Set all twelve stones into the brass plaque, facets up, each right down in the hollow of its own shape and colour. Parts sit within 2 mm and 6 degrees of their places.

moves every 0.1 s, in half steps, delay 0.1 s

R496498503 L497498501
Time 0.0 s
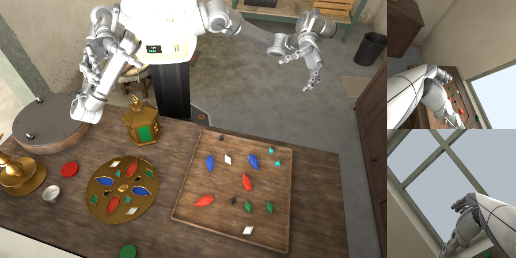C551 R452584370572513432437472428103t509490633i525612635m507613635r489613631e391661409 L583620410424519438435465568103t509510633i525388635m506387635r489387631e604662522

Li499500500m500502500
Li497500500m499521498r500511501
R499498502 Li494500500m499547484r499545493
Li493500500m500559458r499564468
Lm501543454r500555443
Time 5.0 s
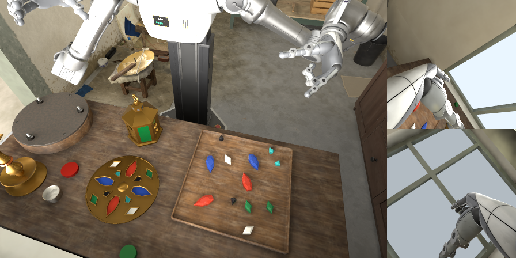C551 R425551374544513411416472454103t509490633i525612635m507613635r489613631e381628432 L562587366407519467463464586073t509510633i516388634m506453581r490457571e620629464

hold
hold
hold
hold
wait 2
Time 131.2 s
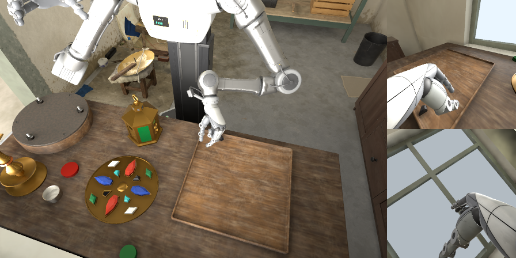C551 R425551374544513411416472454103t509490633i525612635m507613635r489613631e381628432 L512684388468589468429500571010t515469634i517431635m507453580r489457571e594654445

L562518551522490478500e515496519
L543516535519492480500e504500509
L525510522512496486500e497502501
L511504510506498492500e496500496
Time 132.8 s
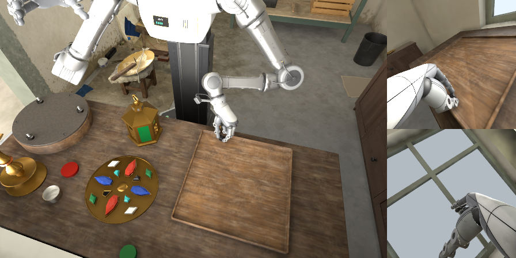C551 R425551374544513411416472454103t509490633i525612635m507613635r489613631e381628432 L525693397485597481424501565003t516463634i517434635m507453580r489457571e596654449

Lt500497499i500503499
Lt501492498i501506498m500500497r500499498
Lt501488496i502509496r500500497
L499496502t501489496m500500496r500500497
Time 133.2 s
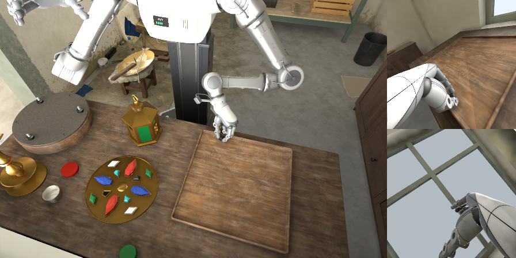C551 R425551374544513411416472454103t509490633i525612635m507613635r489613631e381628432 L525693397485597481424501565001t516462634i517435635m507453578r489456570e596654449

L499486502t501488496i502511497m500500497r500500497
L496472500t501489497m500500497r500500497
L487456495499504502500t501489497i501512497m500500497r500500497
L471446487496508503500t501488497i501512496m500500497r500500497e451548527
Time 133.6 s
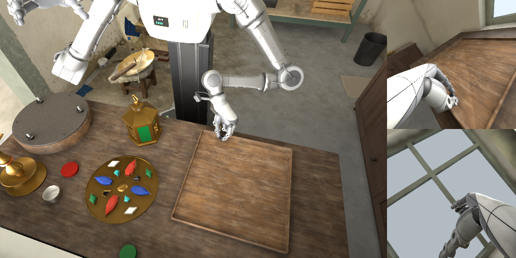C551 R425551374544513411416472454103t509490633i525612635m507613635r489613631e381628432 L524688396484597481425501566001t517461634i518435635m507453575r489457566e595654447

L452444476493514505500t501488496m500500497r500499497e419576549
L438448467490518511500t501487495i502513495m500500497r500499497e407574538
L424454455487522512500t501485495i502514495m500500497r500499497e420546498
L416462449487524513500t501485495m500500497r500499498e439520465
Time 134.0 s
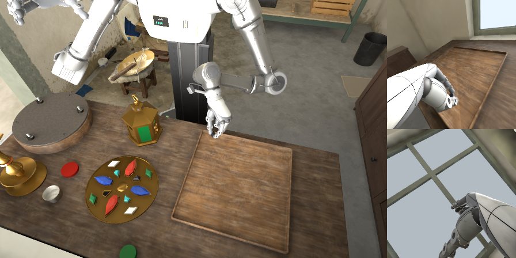C551 R425551374544513411416472454103t509490633i525612635m507613635r489613631e381628431 L512677389476595479434500575001t517461634i517436635m507453571r489456562e578667453

L412470444488524514500t501485495m500499497e456502449
L413476445490526515500t501485495r500498499e466494447
L412482444490526515500t501485495e472492450
L412486444490526515500t501485495e473490451
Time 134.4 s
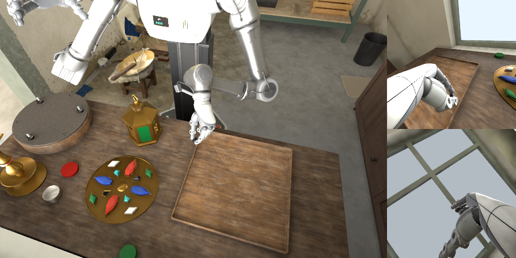C551 R425551374544513411416472454103t509490633i525612635m507613635r489613631e381628432 L493672377463590478448500585001t517461634i517436635m507452568r489454561e570667442

L413490443495526511500t501485495e465488444
L411494442497526505500t501485495e460484437
L408496442498526504500t501485495e455480435
L410500443499526502500t501485495
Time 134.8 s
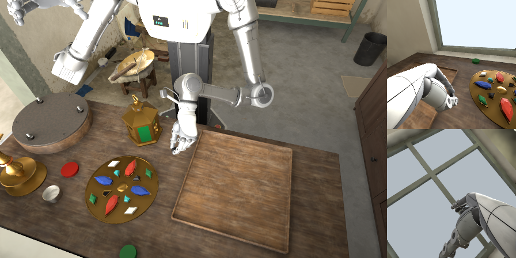C551 R425551374544513411416472454103t509490633i525612635m507613635r489613631e381628432 L474671365455588483465500594001t517461634i517436635m507452568r489453560e561664429

L409502445499526502500t501485495
L408506447499526502500t501485495
L406510446499526497500t501485495
L405514448499526493500t501485495e438462437
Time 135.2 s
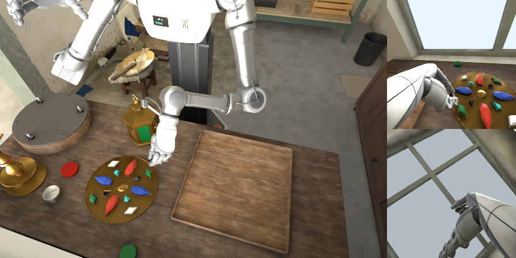C551 R425551374544513411416472454103t509490633i525612635m507613635r489613631e381628432 L455672353454588492483500598001t517461634i517436635m507452568r489453560e550659418

L403518449499526488500t501485495
L401524452500526487500t501485495
L402532455499526484500t501485495
L400536459499526484500t501485495
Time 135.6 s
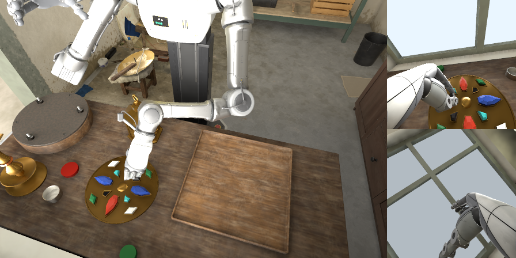C551 R425551374544513411416472454103t509490633i525612635m507613635r489613631e381628431 L435678343462593501502500600001t517461634i517436635m507452568r489453560e533650406

L406540464496524485500t501485495
L417540469496520485500t501485495e414450470
L441538479496514487500t501485495e430456478
L464528486495508488500t500485495e449472490
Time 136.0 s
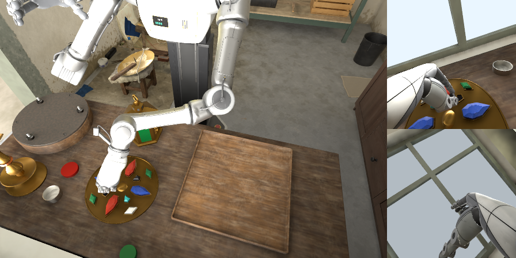C551 R424551374544513411415472454103t509490633i525612635m507613635r489613631e381627431 L418686337473596504516500599001t517461634i517436635m507452568r489453560e516641400

L484516496496504494500t500485495
Lt500485495
Lt500485495
Lt500485495
